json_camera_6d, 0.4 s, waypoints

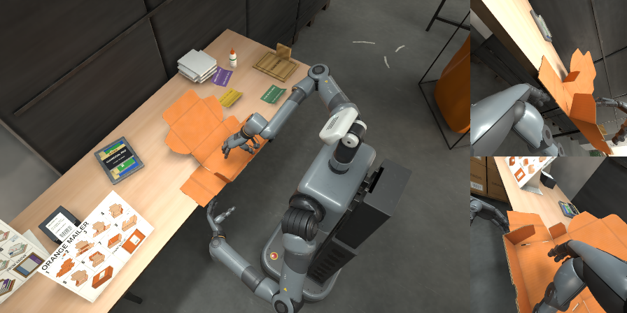R 16 -14 1466, 17 53 83, -99 7 15, 96, tips 17 -18 120, 29 107 123, 6 108 124, -18 109 121. L -55 218 1445, 52 -76 38, 79 26 -56, 96, tips 17 13 122, 29 -105 124, 6 -106 125, -18 -107 121. Base. Camera 2237, -4 -51 -86
{"right": {"position": [0.016, -0.014, 1.466], "rotation": [-0.019, 0.845, -0.534, -0.986, 0.074, 0.152], "gripper": 0.096, "thumb": [0.017, -0.018, 0.120], "index": [0.029, 0.107, 0.123], "middle": [0.006, 0.108, 0.124], "ring": [-0.018, 0.109, 0.121]}, "left": {"position": [-0.055, 0.218, 1.445], "rotation": [-0.328, -0.591, -0.737, 0.789, 0.257, -0.558], "gripper": 0.096, "thumb": [0.017, 0.013, 0.122], "index": [0.029, -0.105, 0.124], "middle": [0.006, -0.106, 0.125], "ring": [-0.018, -0.107, 0.121]}, "base": [0.000, 0.000, 0.000]}

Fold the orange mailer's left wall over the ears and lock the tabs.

{"right": {"position": [0.035, 0.002, 1.450], "rotation": [-0.442, 0.770, -0.460, -0.867, -0.235, 0.439], "gripper": 0.096, "thumb": [0.017, -0.016, 0.121], "index": [0.029, 0.108, 0.123], "middle": [0.006, 0.109, 0.123], "ring": [-0.018, 0.109, 0.120]}, "left": {"position": [-0.057, 0.217, 1.445], "rotation": [-0.327, -0.593, -0.736, 0.791, 0.254, -0.557], "gripper": 0.096, "thumb": [0.017, 0.013, 0.122], "index": [0.029, -0.107, 0.124], "middle": [0.006, -0.106, 0.125], "ring": [-0.018, -0.107, 0.121]}, "base": [0.000, 0.000, 0.000]}
